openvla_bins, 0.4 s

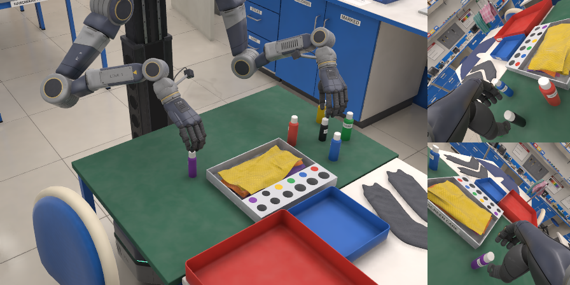R -64 -1 1449, 7 86 51, 70 32 -64, 46, tips 14 17 124, 21 77 126, 4 78 125, -13 77 122, -28 80 109. L 373 -108 1614, 2 87 49, -18 -47 86, 46, tips 15 -16 125, 21 -77 126, 4 -77 125, -13 -77 122, -28 -79 109. Base. Camera 958, 0 -82 -57

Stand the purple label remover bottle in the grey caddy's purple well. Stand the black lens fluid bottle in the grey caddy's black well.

128 141 135 128 128 128 122 128 129 128 128 127 128 128 128 128 128 128 128 128 127 128 129 141 137 128 128 128 121 128 128 128 128 128 128 128 128 128 128 129 128 128 129 128 128 128 128
